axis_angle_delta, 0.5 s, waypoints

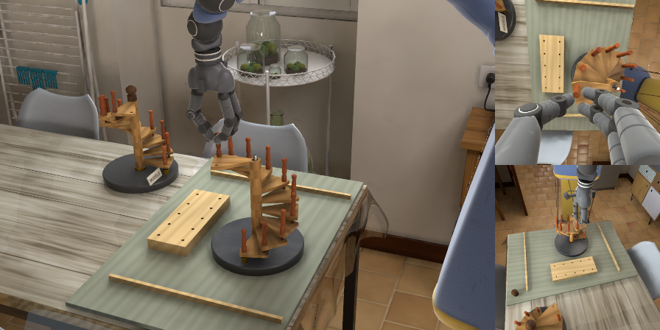R 781 12 1075, -2 -3 -100, -97 -24 3, 8, tips 0 -17 177, 15 17 179, -15 11 177. Base. Camera -166 1087 1735, 55 -69 -46, -79 -61 -3

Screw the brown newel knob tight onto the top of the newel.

position: 1.8 -2.4 3.0; rotation: 0.34 -0.02 -0.94 0.1; gripper: 5.0; thumb: 0.0 -2.0 0.0; index: 0.0 1.9 -0.1; middle: 0.0 2.4 0.1
base: 0.0 0.0 0.0
